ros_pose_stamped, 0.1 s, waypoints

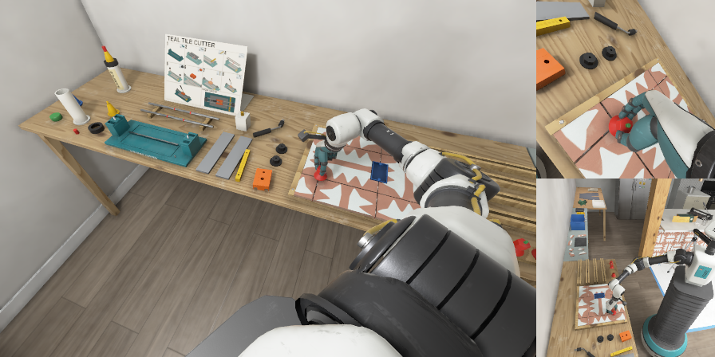R 376 -570 62, -21 17 -96, 75 -60 -27, 23, tips 15 28 124, 24 65 126, 6 67 125, -10 43 56, -22 42 51. Base. Head -40 50. Camera 50 -56 706, 49 -41 -77, -64 -77 0
pose: {position: {x: 0.3760, y: -0.5704, z: 0.0616}, orientation: {x: -0.893, y: -0.429, z: 0.059, w: 0.122}}
gripper: {position: 0.0233}
thumb: {thumb_x: 0.0147, thumb_y: 0.0279, thumb_z: 0.1241}
index: {index_x: 0.0242, index_y: 0.0649, index_z: 0.1255}
middle: {middle_x: 0.0057, middle_y: 0.0674, middle_z: 0.1251}
ring: {ring_x: -0.0099, ring_y: 0.0431, ring_z: 0.0556}
little: {little_x: -0.0218, little_y: 0.0417, little_z: 0.0511}
base: {forward: 0.0000, left: 0.0000, turn_left: 0.000}
head: {pan: -0.698, tilt: 0.871}

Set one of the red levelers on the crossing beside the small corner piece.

pose: {position: {x: 0.3791, y: -0.5709, z: 0.0540}, orientation: {x: -0.950, y: -0.281, z: 0.038, w: 0.133}}
gripper: {position: 0.0085}
thumb: {thumb_x: 0.0157, thumb_y: 0.0391, thumb_z: 0.1212}
index: {index_x: 0.0231, index_y: 0.0607, index_z: 0.1244}
middle: {middle_x: 0.0057, middle_y: 0.0605, middle_z: 0.1231}
ring: {ring_x: -0.0101, ring_y: 0.0429, ring_z: 0.0555}
little: {little_x: -0.0212, little_y: 0.0408, little_z: 0.0519}
base: {forward: -0.0003, left: 0.0000, turn_left: 0.000}
head: {pan: -0.690, tilt: 0.863}
